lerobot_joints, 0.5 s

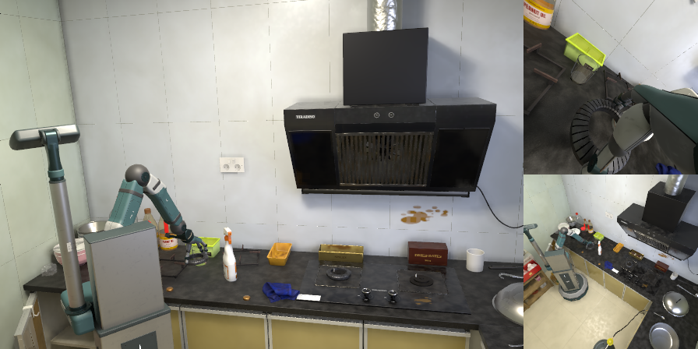R joints 66 24 127 -10 0, 273 -450 137, 2 -3 -100, 39 -92 3, 96, tips 16 -22 119, 21 107 124, 4 106 125. Torso joints 604. Base. Camera -1641 407 1041, 81 -54 -23, -56 -82 -5
{"j1.pos": 66.5, "j2.pos": 24.0, "j3.pos": 126.8, "j4.pos": -9.6, "j5.pos": 0.3, "grip.pos": 100, "thumb_x.pos": 16.3, "thumb_y.pos": -21.6, "thumb_z.pos": 118.8, "index_x.pos": 21.0, "index_y.pos": 107.4, "index_z.pos": 123.5, "middle_x.pos": 3.7, "middle_y.pos": 106.4, "middle_z.pos": 125.1, "t1.pos": 604.5, "forward.pos": 0.0, "left.pos": 0.0, "turn_left.pos": 0.0}

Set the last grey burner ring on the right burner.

{"j1.pos": 72.0, "j2.pos": 16.3, "j3.pos": 140.2, "j4.pos": -13.6, "j5.pos": 0.2, "grip.pos": 100, "thumb_x.pos": 12.3, "thumb_y.pos": 1.4, "thumb_z.pos": 123.8, "index_x.pos": 21.0, "index_y.pos": 81.4, "index_z.pos": 128.5, "middle_x.pos": 4.3, "middle_y.pos": 92.2, "middle_z.pos": 126.5, "t1.pos": 604.6, "forward.pos": 0.0, "left.pos": 0.0, "turn_left.pos": 0.0}
